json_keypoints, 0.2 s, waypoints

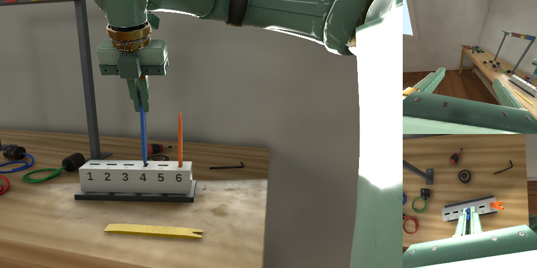R 498 -234 189, 9 -40 -91, -98 -21 -1, 5. L 403 456 301, 89 -42 -16, -43 -90 -2, 110. Camera 252 254 266, 24 -94 -25, -97 -25 0
{"right": {"points": [487.0, -186.1, 298.3, 510.2, -231.3, 188.9, 485.5, -236.5, 188.7]}, "left": {"points": [296.4, 506.8, 320.4, 375.3, 397.4, 299.8, 431.4, 514.7, 302.6]}}

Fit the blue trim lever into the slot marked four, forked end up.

{"right": {"points": [486.7, -186.6, 290.9, 507.4, -232.4, 181.4, 487.8, -236.6, 181.3]}, "left": {"points": [296.3, 506.8, 320.4, 375.2, 397.4, 299.9, 431.4, 514.6, 302.7]}}
